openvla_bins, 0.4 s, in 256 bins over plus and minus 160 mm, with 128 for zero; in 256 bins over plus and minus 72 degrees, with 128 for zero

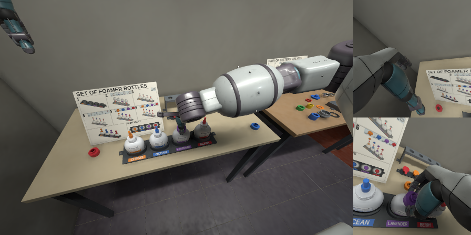R 25 50 611, -2 73 69, 6 -68 73, 39, tips 20 26 153, 33 86 154, 8 86 154. L -431 -214 334, 0 73 68, 72 47 -51, 119, tips 21 14 152, 30 -130 154, 6 -130 154. Base. Head -14 44. Camera 578, 0 -72 -69

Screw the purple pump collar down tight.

128 129 128 128 165 162 52 130 129 128 128 128 128 128 128 128 128 128 128 128 128 128 255 128 128 128 128 128 128 128 128 128 128 128 128 128 128
